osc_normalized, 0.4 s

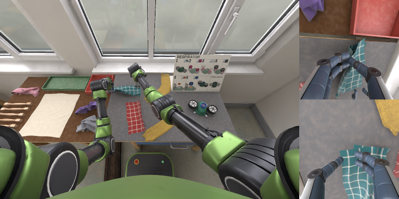R 718 108 798, -2 -1 -100, -99 -11 2, 26, tips 0 -22 145, 12 21 147, -12 21 147. L 639 303 828, 25 0 -97, 97 -1 25, 0, tips 0 4 144, 12 -8 146, -12 -5 146. Base. Head 0 57. Camera 104 2 1518, 54 0 -84, 0 -100 0

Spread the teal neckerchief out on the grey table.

[0.003, 0.009, -0.077, 0.013, 0.022, 0.014, 0.57, 0.000, 0.000, 0.000, 0.000, 0.000, 0.000, 0.000, 0.000, 0.000, 0.000, 0.000, 0.000, 0.000, 0.000, 0.000, 1.00, 0.000, 0.000, 0.000, 0.000, 0.000, 0.000, 0.000, 0.000, 0.000, 0.000, 0.000, 0.000, 0.000, 0.000]
